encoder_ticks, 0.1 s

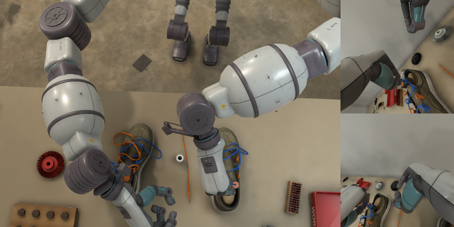R joints 128 25 -76 55 -64 57 -150, 1001 6 184, -27 74 -61, 96 24 -14, 3, tips 24 41 133, 27 75 136, 9 55 92. L joints 154 24 -113 88 59 -90 66, 916 141 169, 7 52 -85, -96 -19 -19, 0, tips 21 -48 153, 25 -68 155, 9 -55 79. Torso joints 241. Base. Camera 980 5 1023, -27 -6 -96, -16 99 -1
3505,2332,1184,2677,1316,2691,341,3,24,41,133,27,75,136,9,55,92,3798,2316,761,3049,2722,1023,2804,0,21,-48,153,25,-68,155,9,-55,79,241,0,0,2048

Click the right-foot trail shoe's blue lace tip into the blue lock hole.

3505,2332,1184,2677,1316,2691,341,3,24,41,133,27,75,136,8,55,92,3795,2315,758,3053,2714,1023,2807,0,22,-59,149,27,-56,151,9,-55,79,241,0,0,2048
